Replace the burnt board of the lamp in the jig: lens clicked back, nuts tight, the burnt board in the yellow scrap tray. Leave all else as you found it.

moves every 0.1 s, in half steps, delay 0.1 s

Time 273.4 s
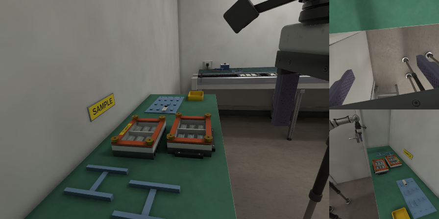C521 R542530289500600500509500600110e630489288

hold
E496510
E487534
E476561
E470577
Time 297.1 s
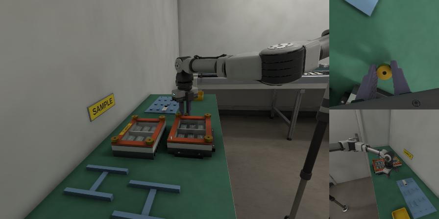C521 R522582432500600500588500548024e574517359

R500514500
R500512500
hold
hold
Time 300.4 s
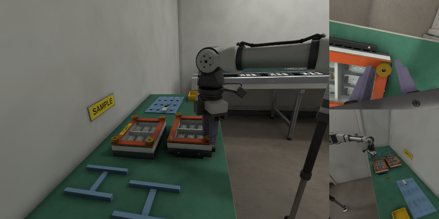C521 R533571363500600499519499402037e610506317

hold
hold
R500500500500500500463
hold
hold
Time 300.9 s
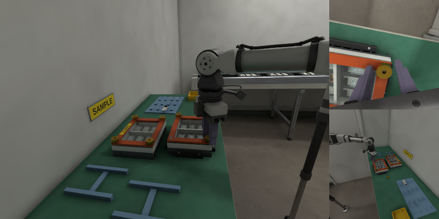C521 R533572363500600499519499402037e610507317

hold
hold
hold
R500500500500476500500
R500500500500436500500
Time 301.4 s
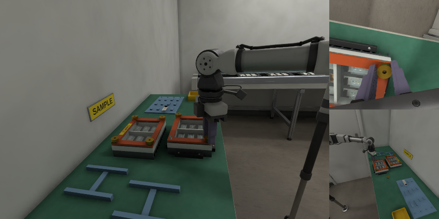C521 R533572364500600499519500402025e610507317

R500500498500404500500e502508500
R502500498500394500500
R502500498500392502500e502508500
R502500498500392502500
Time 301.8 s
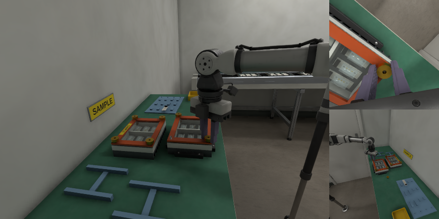C521 R532572364500600500569500428025e609508317

R502500498500392502500e506506497
R503500496500392500500
R503500496500392500500
R503502496498392500500e502508500
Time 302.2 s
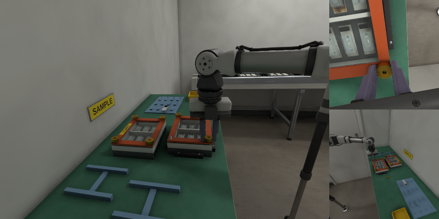C521 R532572364500600500600500497025e610510317

R505502495498392500500
R506502497498392500500
R508502497500392500500e504512499
R508502497500392500500
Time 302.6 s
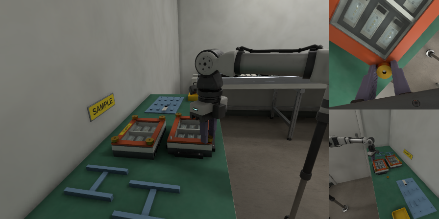C521 R532572364499600500574501567025e610513317

R508502497500394498500
R508502499500394498500
R508502499500392498500e502514502
R508502499500392498500e502512502
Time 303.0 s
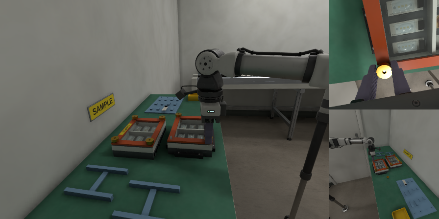C521 R532572363499600500507501600025e610516318

R508502501502392498500e501518504
R508502501502394498500e503520504
R508502503502394500500e503520504
R506502503500394500500e503520504
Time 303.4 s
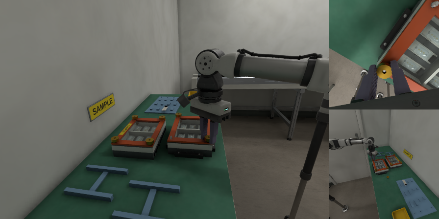C521 R532572363499600499435500576024e610519318

R506502503502392500500
R506502503502392500500
R504502503502416500500e501520506
R504502503502458500500
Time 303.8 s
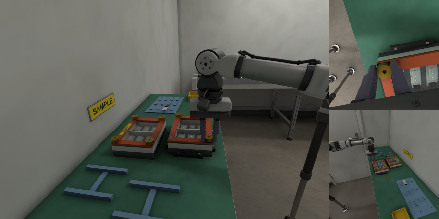C521 R532571363500600499400500510024e610524320

hold
hold
R504502503500500500510
R504502503500500500509
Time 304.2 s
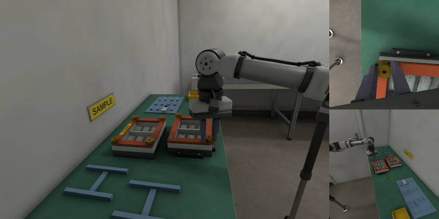C521 R532571363500600499400500490024e611525320

hold
hold
hold
hold
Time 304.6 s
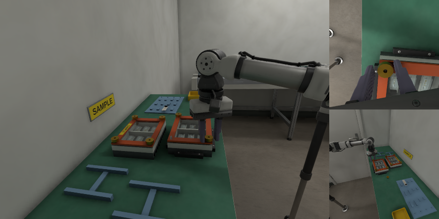C521 R533572363500600499400500490034e611525320

R499502496
R498500472
R499500448
R500498456
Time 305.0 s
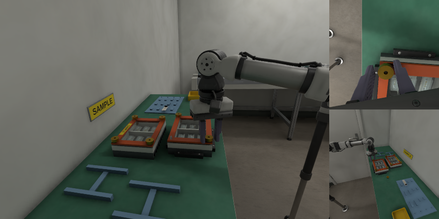C521 R533572361500600499400500491033e612525319

hold
R500500498
R500500500500500500467
hold
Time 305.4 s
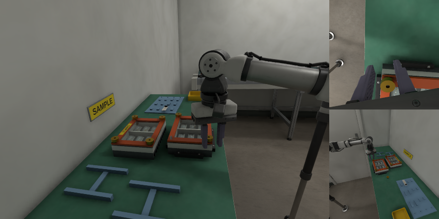C521 R533572356500600500400500491033e614525318

hold
hold
hold
hold
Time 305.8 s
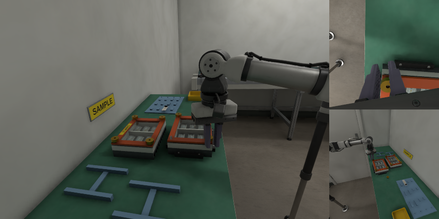C521 R533572356500600500400500490009e614525318

R502500502
R511500509
R520502515e509500495
R523502519
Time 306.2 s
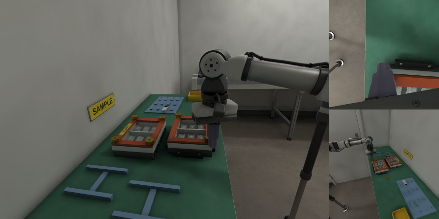C521 R534572356500600500400500490000e614525318

R519500522
R509500535
R498500549
R486500548
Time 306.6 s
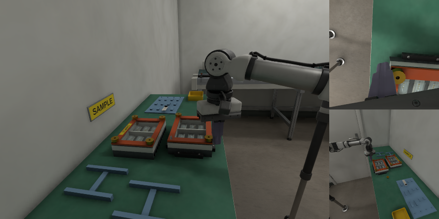C521 R538572361500600499401500490000e615526317

R476502529
R459502511
R443500497e462484519
R449502481
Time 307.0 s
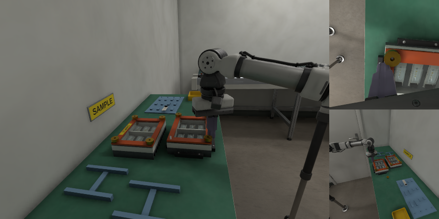C521 R534572369500600500400500491000e609526321

R470500470
R490500453
R504500437
R517502445498500498500
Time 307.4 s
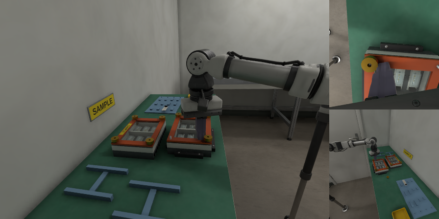C521 R526572365499600501400499491000e606524323

R524502471
R537502491e530502482
R547500502e536504481
R541500509e526504486
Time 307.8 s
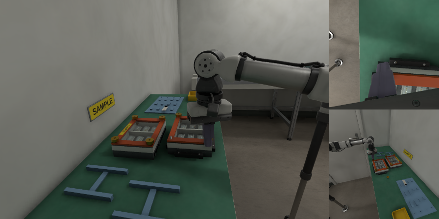C521 R531572357500600500400500491000e612525319

R527500519
R509502535
R496500549
R486502544
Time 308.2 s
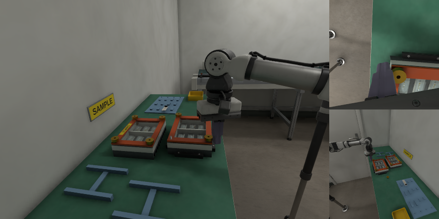C521 R537572361500600499400500490000e615526318

R478502529
R459502511
R443502495
R449502481e475484511
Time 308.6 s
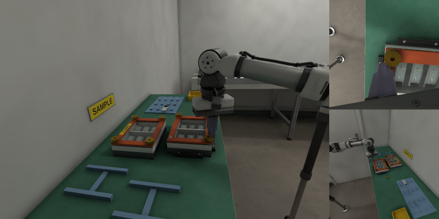C521 R534572369500600500400500491000e609526321

R470500470
R490498453
R504498439
R515500450
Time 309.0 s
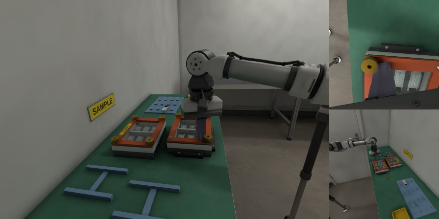C521 R526572365500600500400500491000e606524323

R522500471
R537500489
R548500500e536504481
R542502511
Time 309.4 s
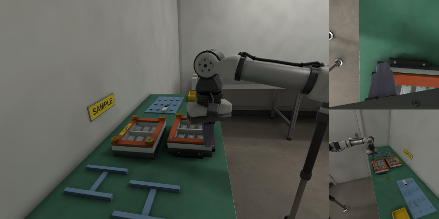C521 R531572357500600500400500491000e612525319

R524500517
R509502535
R496500549
R486502548
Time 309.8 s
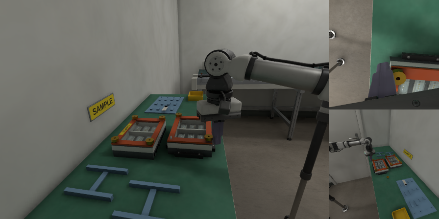C521 R538572361500600499400500490000e615526318

R478502529
R472502514
R466502502
R474502499e483488506
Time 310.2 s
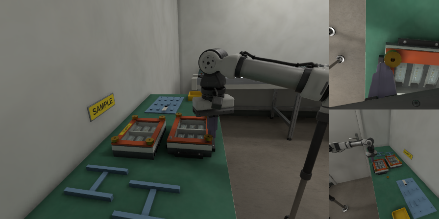C521 R535572369500600500400500491000e610527321

R486502504500500500533
hold
hold
hold
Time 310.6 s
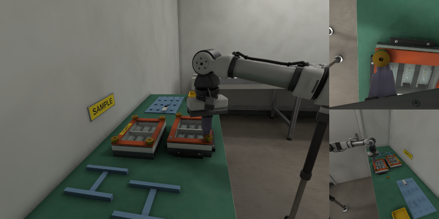C521 R532572369500600500400500491000e607525322

hold
R500500502
hold
hold
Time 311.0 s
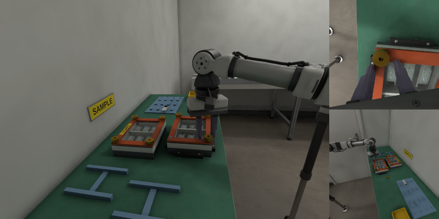C521 R531572369500600500400500491033e607525322

R499500496
R503500473
R504500453
R503500461
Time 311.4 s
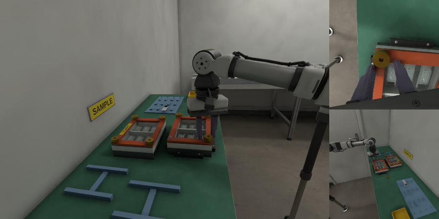C521 R532572367500600500400500491033e608525322

hold
R500500498
R500500500498500500467
hold
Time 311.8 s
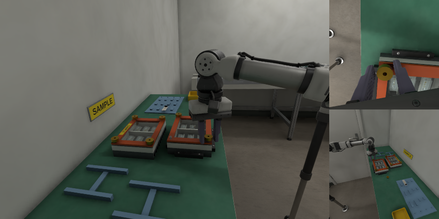C521 R532572362500600500400500491033e610525320

hold
hold
hold
hold
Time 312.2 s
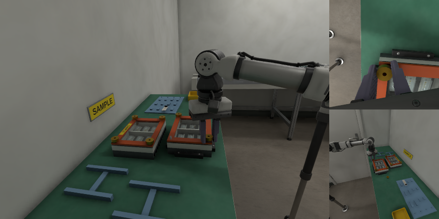C521 R532572362500600499400500491024e610525320

R500498500
R500494500
R500490500
R500488500
R500486500
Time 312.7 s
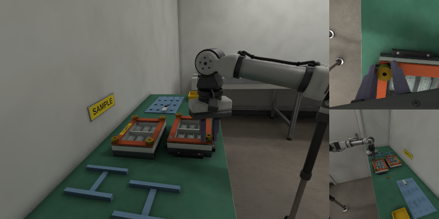C521 R532571362500600499400500491024e610525320

hold
hold
hold
R500484518502540500500e494482499
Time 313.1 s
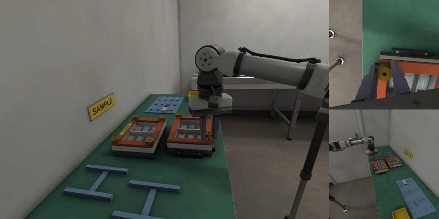C521 R532569362500600499400500491024e610524320

R503468540502580500500e482468502
R504472564500602500500e473472510
R505490582500606500500e464480519
R504500592500608498500e459486526
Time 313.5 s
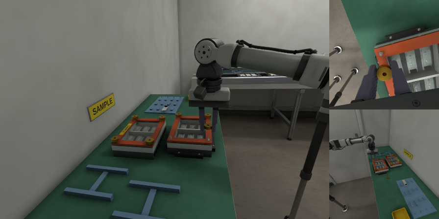C521 R533565370500600500407500536024e607520321

R506500594500610498500e456486530
R506500594500610498500e454488534
R506500594502608500500e456490536
R504502594502608500500e453490543
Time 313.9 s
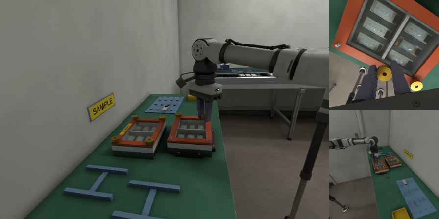C521 R534565389500600499460501591024e598517327

R506502594500608500500e452488547
R506502594500608500500e452484549
R506502594500608498500e453484553
R504506594500608498500e453490559
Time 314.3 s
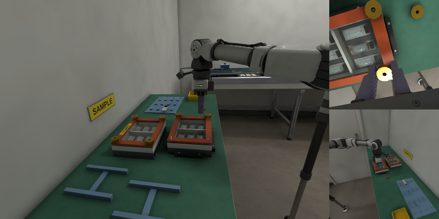C521 R535565408500600499535501594024e588514336

R504518590502604500500e459498558
R503550570502582500500e472516548
R504578546500556500500e486532532
R501582522500528500500e496536519
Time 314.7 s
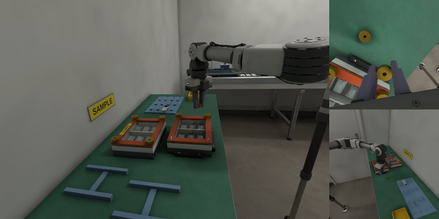C521 R536570426500600500588500548024e580514347

R499568506
R500544498
R500526498
R500514500
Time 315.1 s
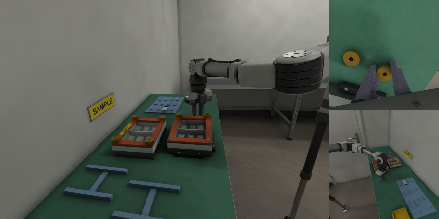C521 R536584429500600500593500537024e579520350

R500510500
hold
R500510500
hold
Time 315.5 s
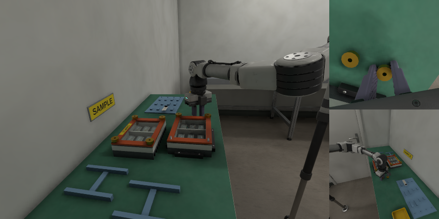C521 R536585429500600500593500537024e580521350

hold
R500508500498500500513
R500500500498506500500
R500472502500536500500
R502440502500570500500e493454493
R500416500500592500500e491438493
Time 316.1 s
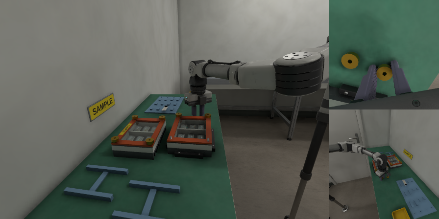C521 R536584429500600500596500527033e579520350

R496414497500600500500e492440497
R483430490500604498500e496450497
R469448478500604498500
R449470464500604500500
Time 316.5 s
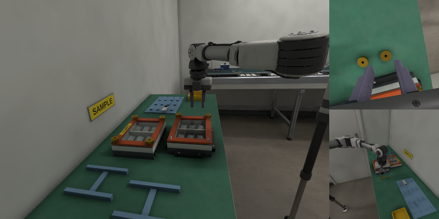C521 R535567428500600500591500460037e578508349

R433488454500606500500e503486494
R427500449500606500500e500490500
R429504449500602500500e497492504
R442518459500580500500e497504506
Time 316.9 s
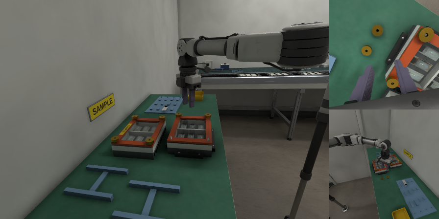C521 R522564419500600500539500408037e578505348

R460532471500556500500e499512504
R480524487500530502500
R493512495
hold
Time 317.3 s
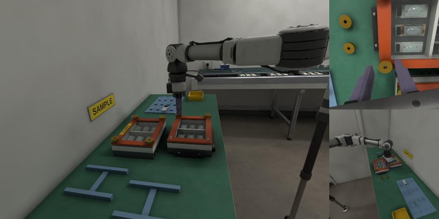C521 R513568413500600500497500400037e577506349

hold
R502508500
R502516498
R502518498500500498500
